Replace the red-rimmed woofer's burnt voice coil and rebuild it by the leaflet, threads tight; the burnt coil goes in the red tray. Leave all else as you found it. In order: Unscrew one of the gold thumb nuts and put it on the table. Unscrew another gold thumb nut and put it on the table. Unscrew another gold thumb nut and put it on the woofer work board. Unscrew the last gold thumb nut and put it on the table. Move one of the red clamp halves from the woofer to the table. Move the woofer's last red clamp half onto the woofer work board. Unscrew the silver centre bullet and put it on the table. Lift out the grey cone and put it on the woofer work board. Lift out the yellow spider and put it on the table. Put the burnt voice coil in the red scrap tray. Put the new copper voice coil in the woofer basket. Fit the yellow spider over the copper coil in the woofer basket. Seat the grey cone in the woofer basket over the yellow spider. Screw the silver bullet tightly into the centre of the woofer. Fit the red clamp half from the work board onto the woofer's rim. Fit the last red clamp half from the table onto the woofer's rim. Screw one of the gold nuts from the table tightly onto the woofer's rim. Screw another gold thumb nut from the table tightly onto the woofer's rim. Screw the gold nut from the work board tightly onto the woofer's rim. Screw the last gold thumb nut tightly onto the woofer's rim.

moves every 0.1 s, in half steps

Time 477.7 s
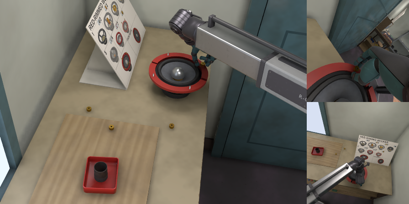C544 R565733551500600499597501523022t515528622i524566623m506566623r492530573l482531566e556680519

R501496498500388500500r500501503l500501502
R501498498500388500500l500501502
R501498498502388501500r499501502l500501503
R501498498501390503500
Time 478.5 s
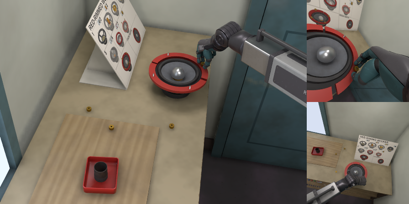C544 R566732550501600499460501592023t515528622i524567623m506566623r491531579l482533571e592679505

R499498502498392504500
R498500504498390504500
R498500504498388504500
R498498504498388504500
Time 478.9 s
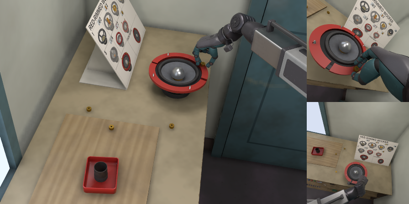C544 R566732551502600500406501534023t515528622i524567623m506566623r491531579l482532571e602679521

R498498504496386503500
R499500502497388501500
R498502504497388501500
R496502503496388500500
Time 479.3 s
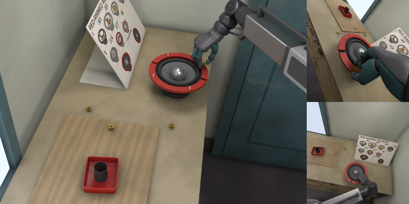C544 R566733551501600502407501463023t515528622i524567623m506566623r491531579l482532571e598680543

R496500503496388500500
R497500501496390498500
R496500500496414498500
R497500501496458498500
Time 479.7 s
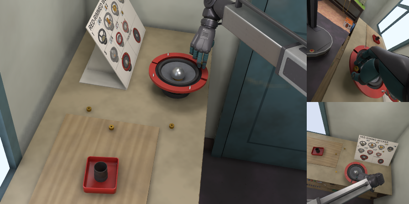C544 R566733551500600501463501407023t515528622i524567623m506566623r491531579l482532571e581680556

hold
hold
hold
Rt500504500i500498500m500496500
